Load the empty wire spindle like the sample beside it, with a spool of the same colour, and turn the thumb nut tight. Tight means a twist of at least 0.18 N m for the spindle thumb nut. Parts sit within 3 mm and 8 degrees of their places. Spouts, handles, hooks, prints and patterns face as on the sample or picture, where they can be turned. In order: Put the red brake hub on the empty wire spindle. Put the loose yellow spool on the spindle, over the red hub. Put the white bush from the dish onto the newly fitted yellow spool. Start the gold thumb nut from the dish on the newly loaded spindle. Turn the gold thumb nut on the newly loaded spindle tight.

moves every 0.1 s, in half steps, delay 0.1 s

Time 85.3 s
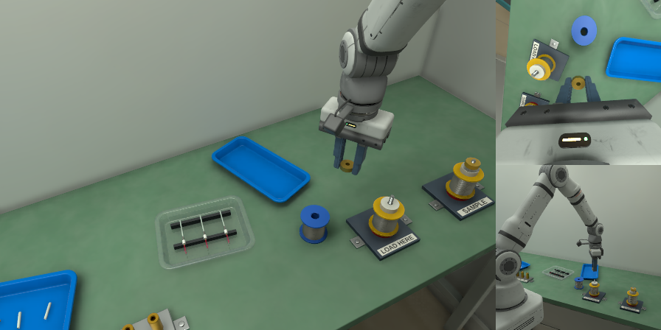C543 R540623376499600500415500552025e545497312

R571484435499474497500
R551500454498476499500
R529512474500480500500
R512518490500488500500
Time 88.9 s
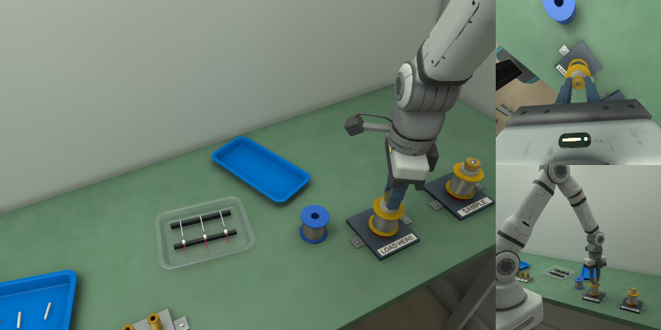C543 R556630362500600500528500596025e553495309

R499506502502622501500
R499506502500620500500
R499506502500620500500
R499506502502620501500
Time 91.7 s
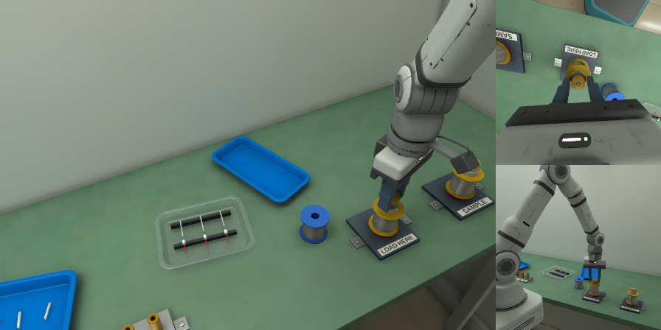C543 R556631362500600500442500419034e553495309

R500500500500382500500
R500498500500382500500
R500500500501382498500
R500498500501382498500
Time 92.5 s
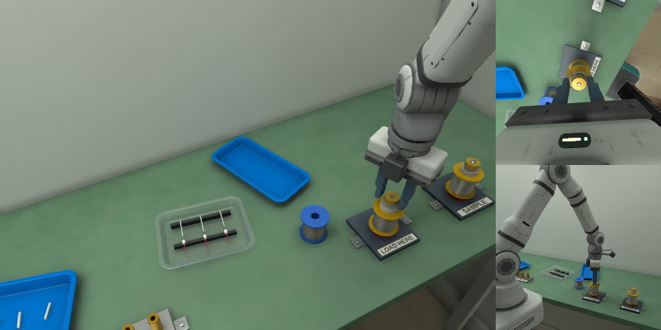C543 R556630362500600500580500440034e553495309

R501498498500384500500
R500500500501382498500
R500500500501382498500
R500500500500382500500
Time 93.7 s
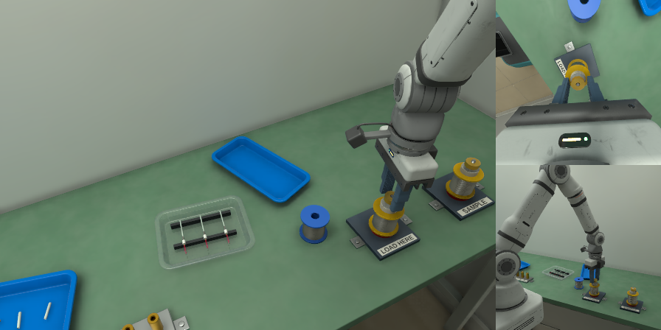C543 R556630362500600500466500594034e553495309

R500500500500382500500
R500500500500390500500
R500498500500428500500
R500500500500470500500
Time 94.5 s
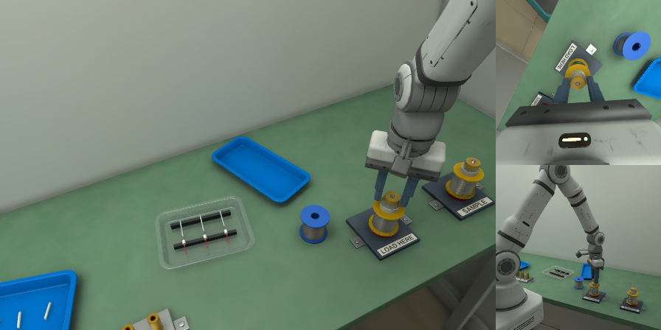C543 R556630362500600500407500537034e553495309

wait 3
R498500499500500500492
hold
hold
R497500501500546500500
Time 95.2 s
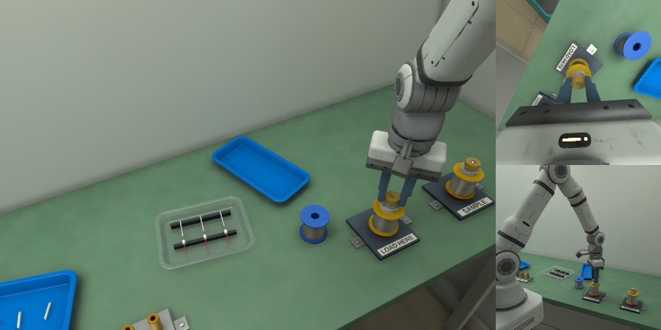C543 R556630362500600500407500537025e553495309

R497500501500592500500
R497500501500616500500
R497500501500618500500
R497500501500620500500
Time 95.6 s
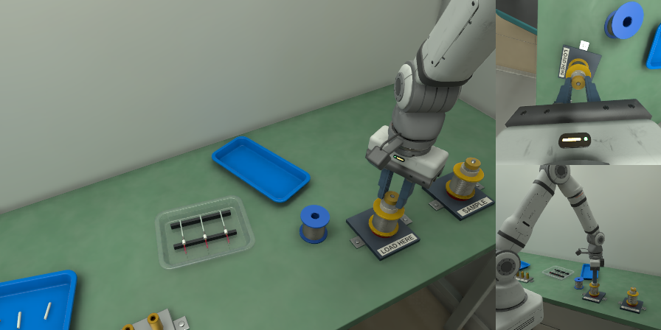C543 R556630362500600500444500583025e553495309

R497500501502620501500
R497500501502620501500
R497500501500620500500
R497500501500620500500
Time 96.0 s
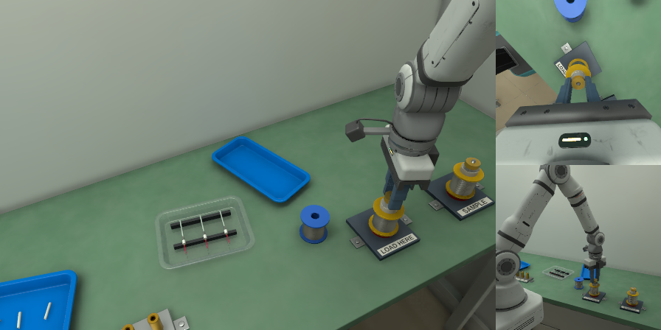C543 R556630362500600500513500599025e553495309

R497500501502620501500
R497500501502618501500
R499500502502618501500
R499500502502620501500
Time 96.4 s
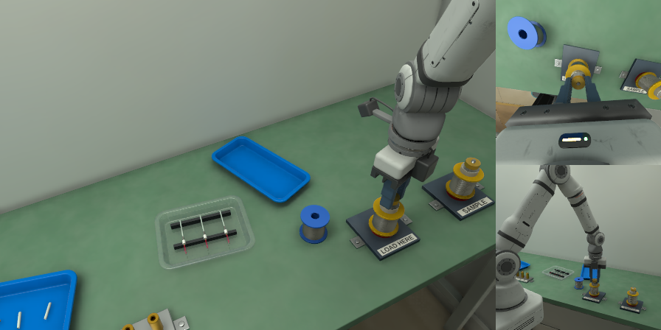C543 R556630362500600500587500549025e553495309

R499500502500620500500
R499500502500618500500
R499500502502618501500
R499500502502618501500
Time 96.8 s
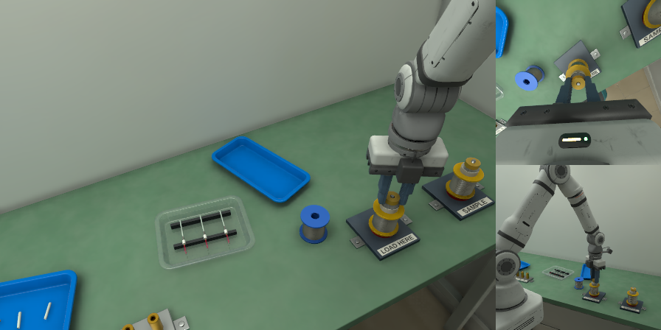C543 R556630362500600500598500479025e553495309

R499500502500618500500
R499500502500618500500
R499500502502618501500
R499500502500618500500
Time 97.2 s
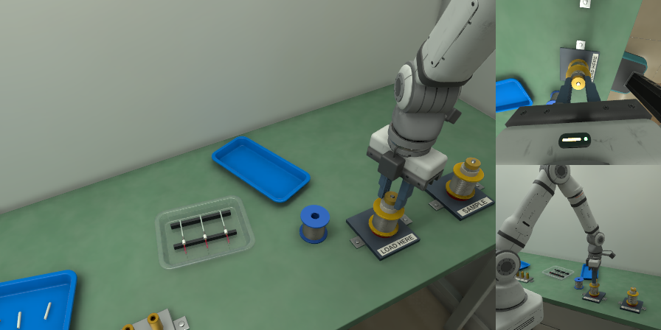C543 R556630362500600500542500409025e553495309

R499500502500618500500
R499500502502618501500
R499500502500618500500
R499500502500618500500
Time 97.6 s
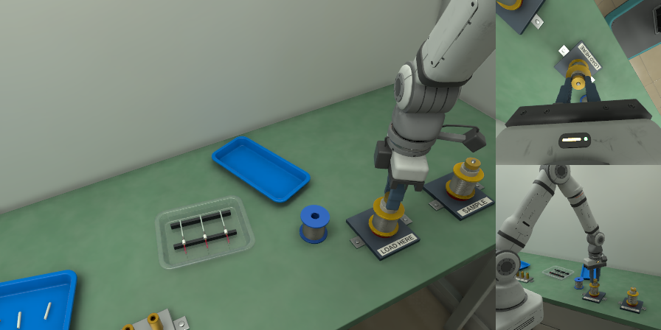C543 R556630362500600500471500404025e553495309

R500500500502618501500
R500500500500618500500
R500500500500610500510
R500500500500572500509
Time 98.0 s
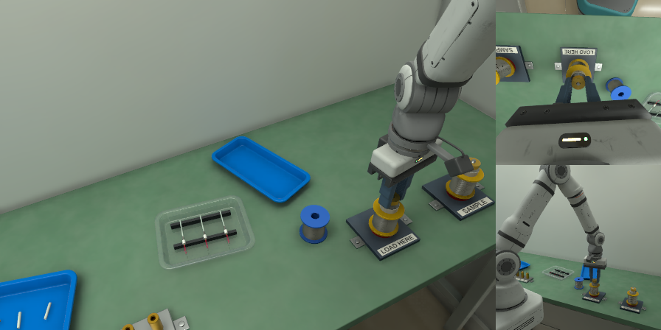C543 R556630362500600500410500456025e553495309

R500500500500530500500
hold
R500500500500492500500
R498500499500454500500
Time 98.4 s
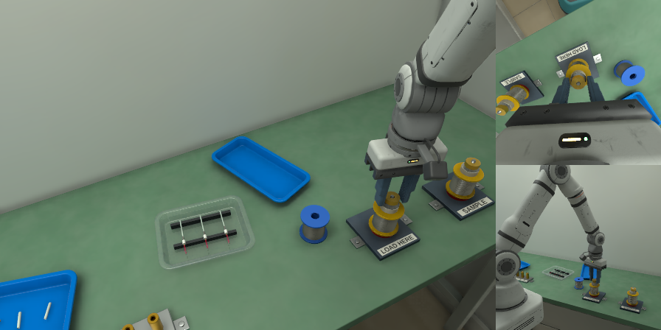C543 R556630362500600500401500487034e553495309

R500500500500412500500
R500500500500388500500
R500498500500384500500
R500498500500382500500
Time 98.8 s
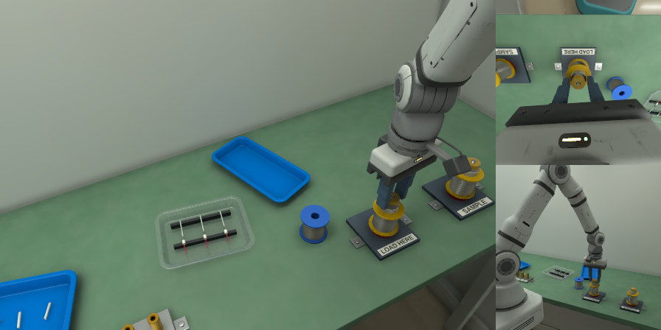C543 R556630362500600500420500441034e553495309

R500500500500382500500
R500500500500382500500
R500500500500384500500
R500500500500382500500
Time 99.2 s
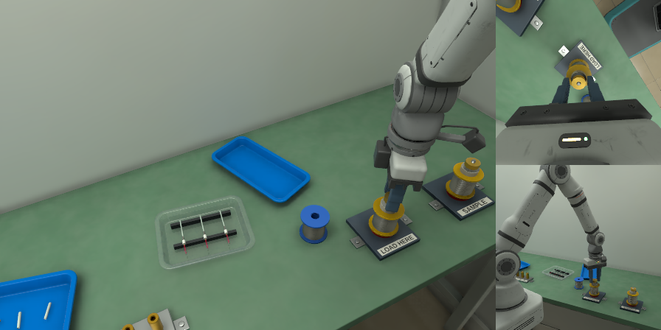C543 R556630362500600500489500401034e553495309

R501500498500382500500
R500500500500382500500
R500498500500384500500
R500498500500384500500
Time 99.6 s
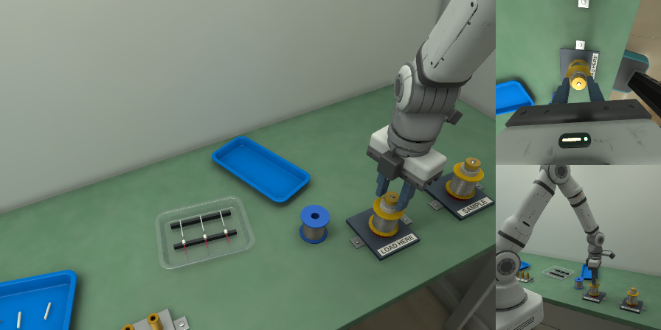C543 R556630362500600500572500431034e553495309

R500500500500382500500
R500500500500382500500
R500500500500382500500
R500500500500382500500
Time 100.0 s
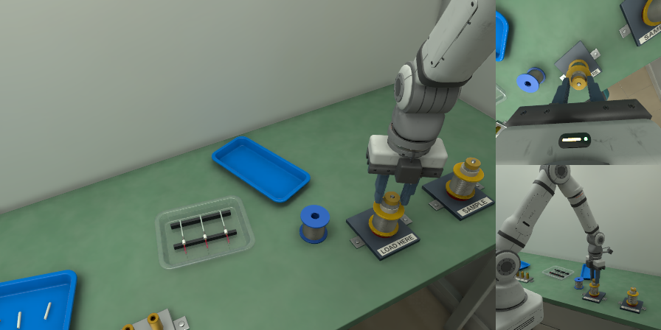C543 R556630362500600500600500496034e553495309

R501500498501382498500
R500500500501384498500
R500498500500384500500
R500500500500382500500
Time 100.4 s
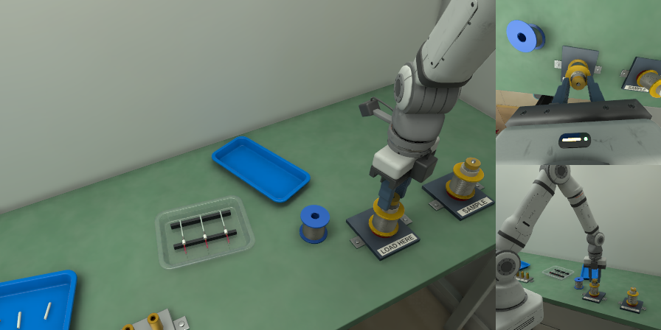C543 R556630362500600500571500570034e553495309

R500500500500382500500
R501500498500382500500
R500498500500382500500
R500500500501382498500
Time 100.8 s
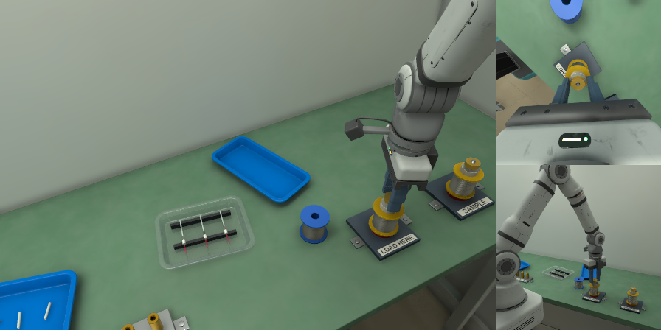C543 R556630362500600500497500600034e553495309

R500500500501384498500
R500500500500384500500
R500500500500390500500
R500500500500428500500
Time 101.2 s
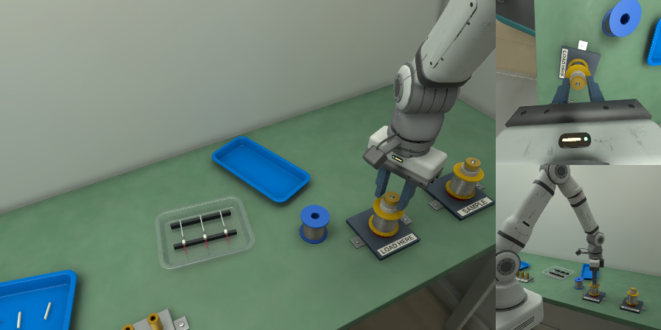C543 R556630362500600500425500566034e553495309

R498500499500470500500
R500498500
R500498500500500500486
hold
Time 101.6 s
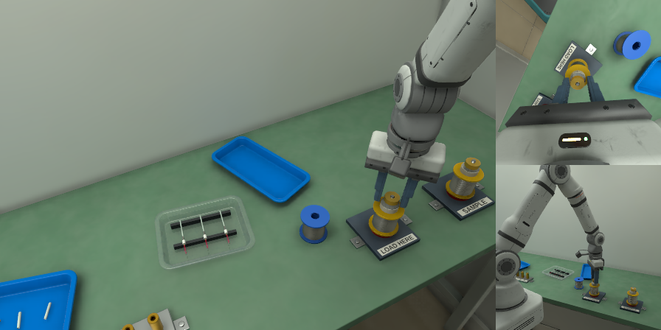C543 R556630362500600500408500539034e553495309

R500500500
hold
hold
R499500502500500500492
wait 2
R499500502500546500500
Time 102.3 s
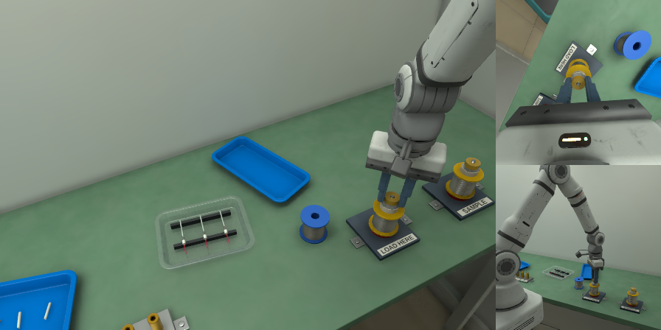C543 R556630362500600500408500539025e553495309

R499500502500592500500
R499500502500616500500
R499500502500618500500
R499500502500620500500
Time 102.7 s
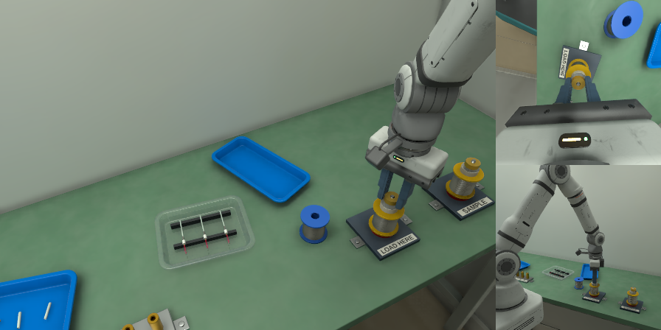C543 R556630362500600500437500578025e553495309

R499500502500620500500
R499500502500618500500
R499500502502618501500
R499500502502620501500
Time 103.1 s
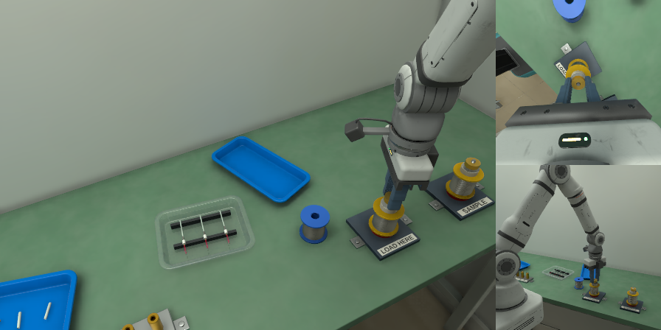C543 R556630362500600500514500599025e553495309

R499500502500620500500
R499500502500618500500
R499500502502618501500
R499500502502618501500
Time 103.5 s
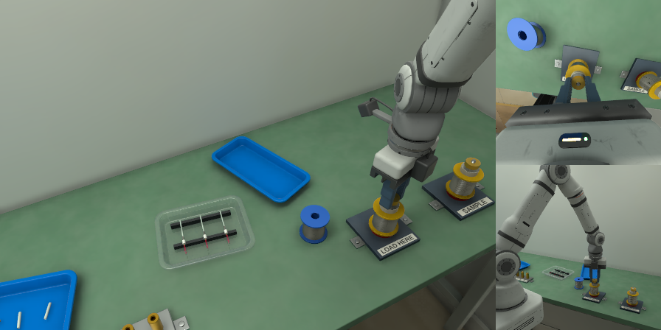C543 R556630362500600500583500556025e553495309

R499500502500618500500
R499500502500618500500
R499500502502618501500
R497500501502618501500
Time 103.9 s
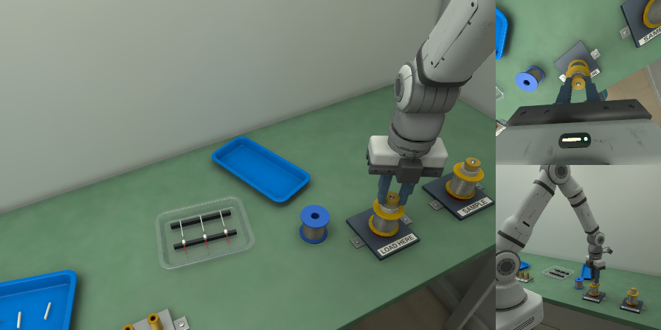C543 R556630362500600500598500478025e553495309

R497500501500616500500
R497500501500616500500
R497500501502618501500
R497500501502618501500
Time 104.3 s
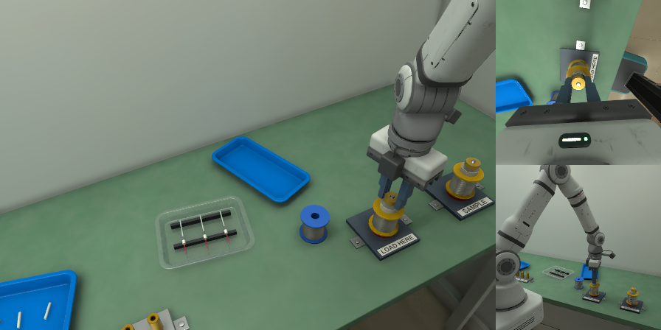C543 R556630362500600500542500409025e553495309

R497500501500618500500
R497500501500618500500
R497500501502618501500
R497500501500618500500
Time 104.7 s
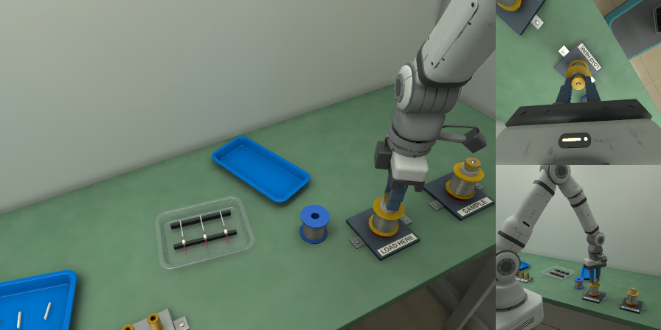C543 R556630362500600500471500404025e553495309

R499502502500618500500
R499502502500616500500
R499502502500610500510
R499500502500572500509
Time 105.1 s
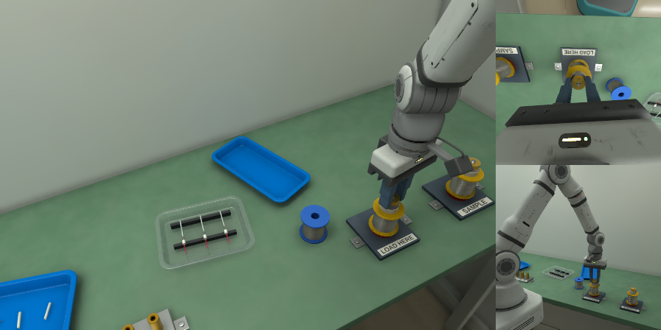C543 R556630362500600500410500456025e553495309

R499500502500530500500
hold
R498500499500492500500
R500500500500454500500
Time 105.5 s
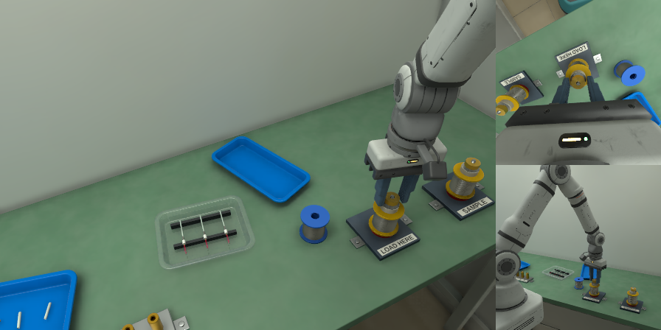C543 R556631362500600500401500487034e553495309

R500500500500412500500
R501500498500388500500
R501500498500382500500
R500500500500382500500
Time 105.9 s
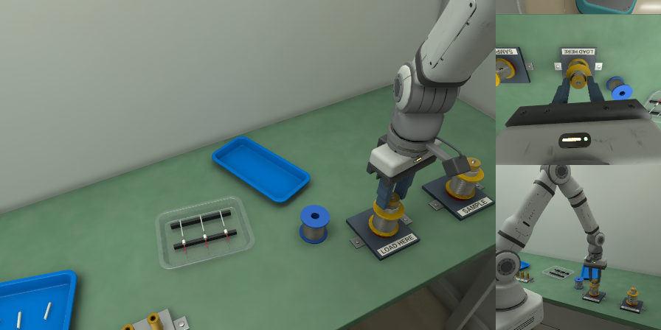C543 R556631362500600500426500433034e553495309

R500500500500382500500
R500500500500382500500
R500500500500382500500
R500500500500382500500
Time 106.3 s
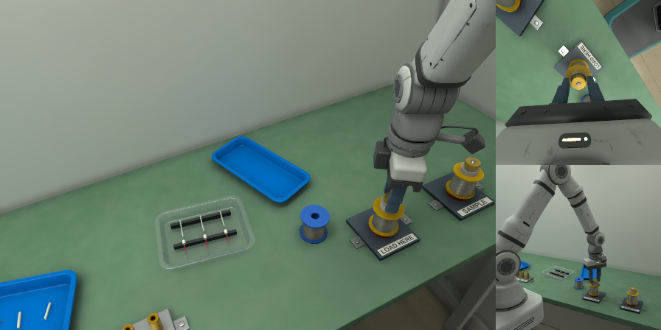C543 R556631362500600500499500400034e553495309

R500500500500382500500
R500498500500382500500
R500498500500384500500
R500500500500384500500
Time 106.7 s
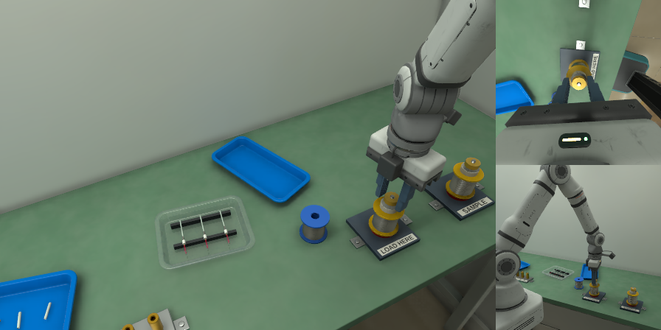C543 R556631362500600500566500425034e553495309

R501500498500382500500
R501500498500382500500
R500500500500382500500
R500500500500382500500
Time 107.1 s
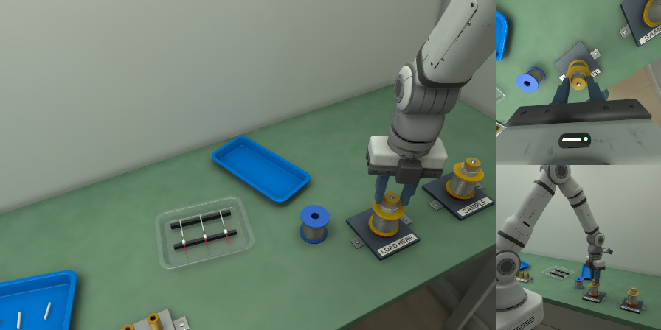C543 R556631362500600500600500496034e553495309

R500500500501382498500
R500498500501382498500
R500498500500382500500
R500500500500382500500
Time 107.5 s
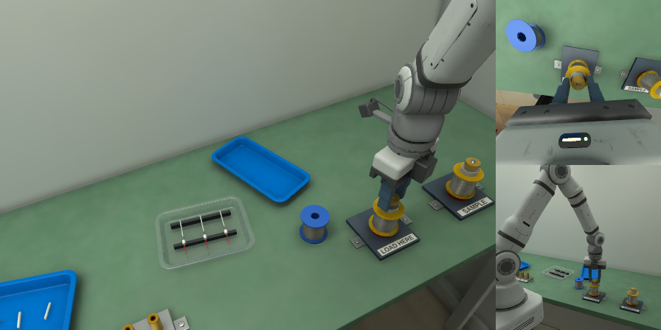C543 R556631362500600500571500571034e553495309

R500500500500382500500
R500500500500382500500
R500500500500382500500
R501500498501382498500
